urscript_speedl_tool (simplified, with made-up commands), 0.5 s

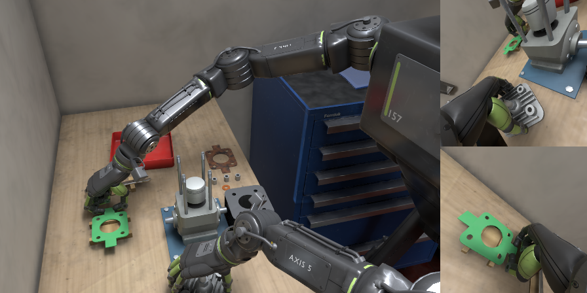R -278 698 713, 0 100 0, -97 0 -26, 8, tips 18 30 106, 18 63 108, 7 44 67, -10 40 59, -21 40 53. L -36 683 496, 0 100 -1, 96 0 -27, 83, tips 15 2 125, 21 -95 126, 4 -96 126, -13 -96 122, -27 -93 108. Base. Camera 706, 0 57 82, 100 0 0

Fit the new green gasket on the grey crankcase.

right: speedl(in_tool([0.002, -0.007, -0.074, 0.00, 0.00, 0.00]), a=5)
right: rq_move(255)
right: set_thumb([0.000, 0.000, 0.000])
right: set_index([0.000, 0.000, 0.000])
right: set_middle([0.000, 0.000, 0.000])
right: set_ring([-0.002, 0.004, 0.000])
right: set_little([0.000, 0.000, 0.000])
left: speedl(in_tool([0.000, 0.000, 0.000, 0.00, 0.00, 0.00]), a=5)
left: rq_move(74)
left: set_thumb([0.000, 0.000, 0.000])
left: set_index([0.000, 0.000, 0.000])
left: set_middle([0.000, 0.000, 0.000])
left: set_ring([0.000, 0.000, 0.000])
left: set_little([0.000, 0.000, 0.000])
set_base([0.000, 0.000, 0.000])
